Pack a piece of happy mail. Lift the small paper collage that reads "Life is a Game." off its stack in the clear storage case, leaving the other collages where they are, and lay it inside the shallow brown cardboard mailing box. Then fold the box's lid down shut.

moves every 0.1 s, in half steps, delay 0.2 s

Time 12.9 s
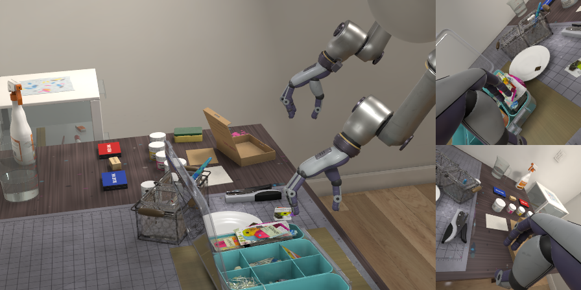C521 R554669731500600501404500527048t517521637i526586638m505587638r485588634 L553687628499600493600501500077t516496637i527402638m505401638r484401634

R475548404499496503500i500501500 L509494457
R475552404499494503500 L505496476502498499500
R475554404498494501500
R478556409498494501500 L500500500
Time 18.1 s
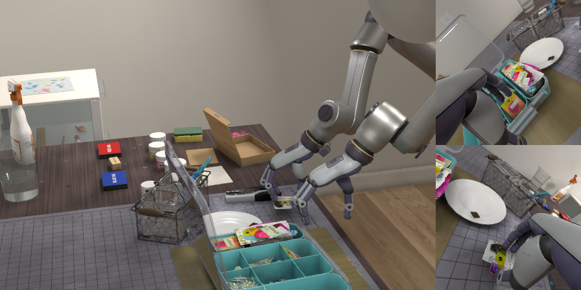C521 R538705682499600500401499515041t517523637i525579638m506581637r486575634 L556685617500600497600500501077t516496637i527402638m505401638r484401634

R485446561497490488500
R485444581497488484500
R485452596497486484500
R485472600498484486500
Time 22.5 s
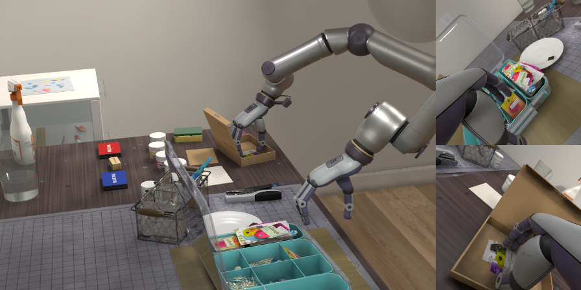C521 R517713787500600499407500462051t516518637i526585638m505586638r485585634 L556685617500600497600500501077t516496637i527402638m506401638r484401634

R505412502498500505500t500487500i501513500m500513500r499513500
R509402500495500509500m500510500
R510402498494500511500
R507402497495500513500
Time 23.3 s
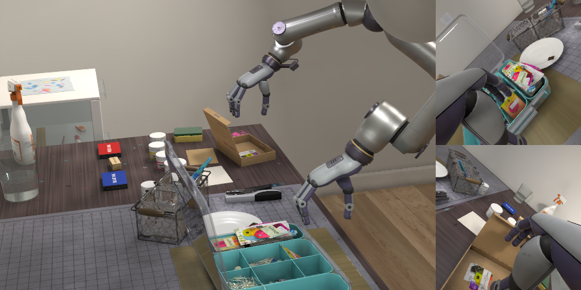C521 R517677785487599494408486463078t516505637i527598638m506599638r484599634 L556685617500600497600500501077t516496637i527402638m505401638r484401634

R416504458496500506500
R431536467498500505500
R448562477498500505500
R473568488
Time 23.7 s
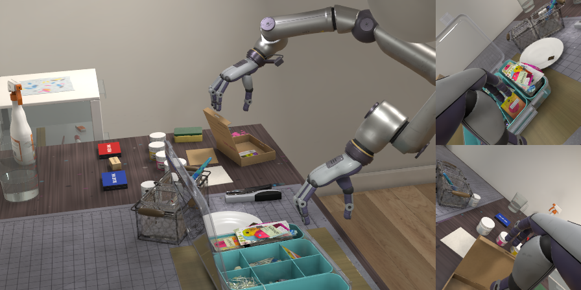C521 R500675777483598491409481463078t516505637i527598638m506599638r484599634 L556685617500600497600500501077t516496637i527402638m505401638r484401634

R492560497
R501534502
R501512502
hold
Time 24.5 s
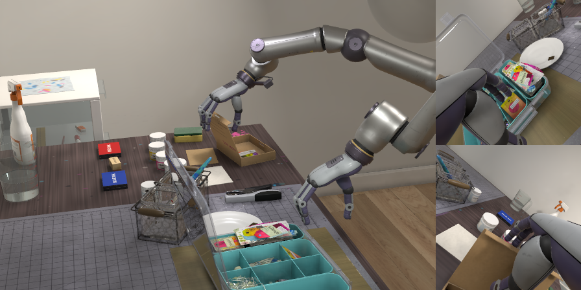C521 R498689775482598491409480463078t516505637i527598638m505599638r484599634 L556685617500600497600500501077t516496637i527402638m506401638r484401634

R571486532503500488500
R569490533507500486500
R568498531507500486500
R564510531506500484500
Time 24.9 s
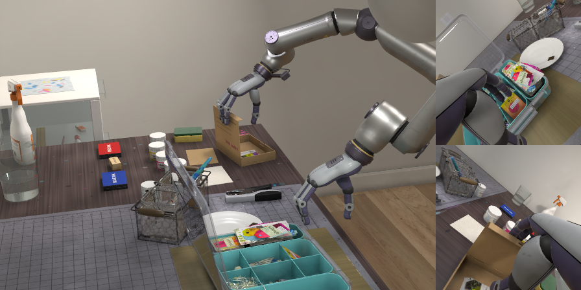C521 R514686783488599495408487464078t516505637i527598638m506599638r484599634 L556685617500600497600500501077t516496637i527402638m506401638r484401634

R559520531506498484500
R553532527508498483500
R549540522508500483500
R539546518507500486500
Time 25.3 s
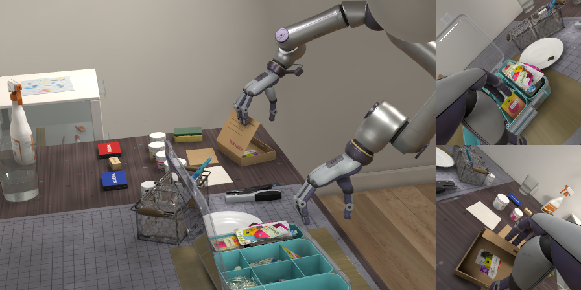C521 R528690790499600500407499463078t516505637i527598638m506599638r484599634 L556685617500600497600500501077t516496637i527402638m505401638r484401634

R531550515506500489500
R519548509506500489500
R511540506504500489500
R505532502503500492500
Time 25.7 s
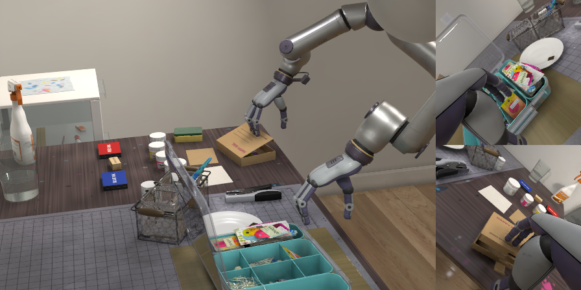C521 R535700793508600504408509463078t516505637i527598638m506599638r484599634 L556685617500600497600500501077t516496637i527402638m506401638r484401634

R503524501
R502512499502500499500
hold
hold
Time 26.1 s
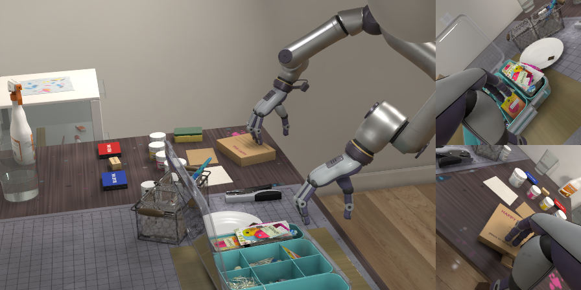C521 R536705794512599506408513463078t516505637i527598638m506599638r484599634 L556685617500600497600500501077t516496637i527402638m506401638r484401634

hold
R500504500
R500508500
R501508502
R501508502501500497500
hold
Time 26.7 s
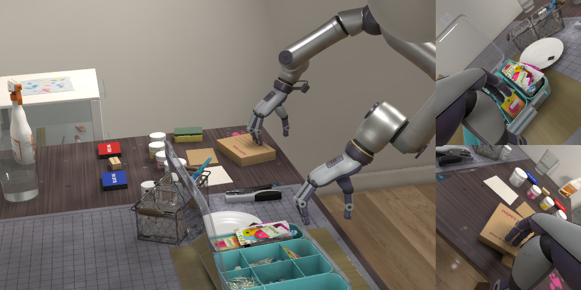C521 R536705794511599506408513463078t516505637i527598638m505598637r484599634 L556685617500600497600500501077t516496637i527402638m505401638r484401634

hold
R500482500m500501501
R502456504500502500500
R499430522
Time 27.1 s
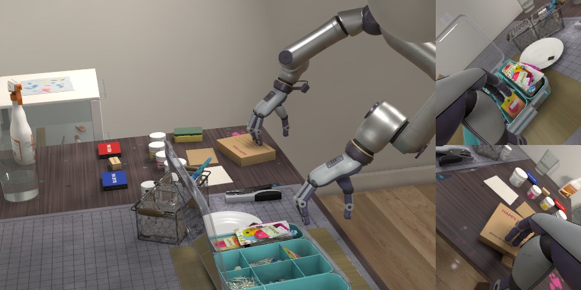C521 R536704794512599506408513463078t516504637i527598638m505599638r484599634 L556685617500600497600500501077t516496637i527402638m506401638r484401634

R498426545500500500500
R498436551
R500454544
R499476527
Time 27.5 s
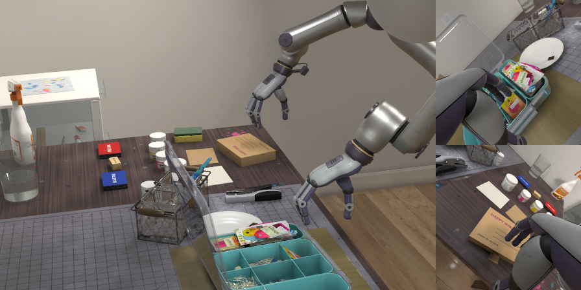C521 R536690801511599506408513464078t516504637i527599638m506599638r484599634 L556685617500600497600500501077t516496637i527402638m505401638r484401634

hold
hold
hold
hold
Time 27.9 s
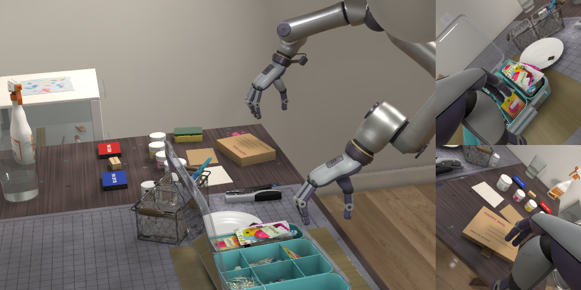C521 R536687805511599506408513464078t516504637i527599638m506599638r484599634 L556685617500600497600500501077t516496637i527402638m506401638r484401634

hold
hold
hold
hold
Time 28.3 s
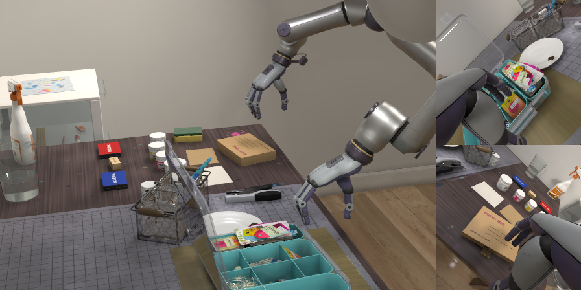C521 R536687805512599506408513464078t516504637i527599638m506599638r484599634 L556685617500600497600500501077t516496637i527402638m505401638r484401634

hold
hold
hold
hold
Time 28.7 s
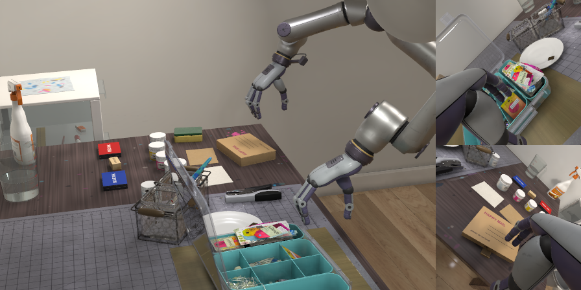C521 R536687805512599506408513464078t516504637i527599638m505599638r484599634 L556685617500600497600500501077t516496637i527402638m505401638r484401634

done
